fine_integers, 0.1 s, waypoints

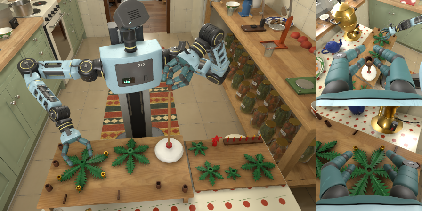R 470 -321 154, 78 26 -57, 32 -95 0, 72, tips 19 -44 131, 19 44 131, -19 44 131, -19 -44 132. L 481 77 484, 27 -77 -58, -95 -33 0, 15, tips 19 16 131, 19 -16 131, -19 -17 131, -19 17 131. Base. Camera 1089 -117 948, -72 18 -67, 26 97 -2
47020,-32115,15372,-26252,-4251,-13711,7193,1858,-4417,13078,1857,4396,13109,-1857,4385,13097,-1857,-4389,13151,48054,7703,48363,19516,-13914,10089,1520,1857,1583,13057,1857,-1557,13073,-1857,-1681,13125,-1857,1675,13116,0,0,0

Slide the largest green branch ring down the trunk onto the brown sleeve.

47020,-32115,13372,-26249,-4250,-13714,4755,1858,-3117,13078,1857,3196,13109,-1857,3185,13097,-1857,-3289,13051,47925,7220,47363,19579,-13855,10127,1536,1857,1670,13085,1857,-1548,13077,-1857,-999,12925,-1857,984,12916,-19,-11,-1
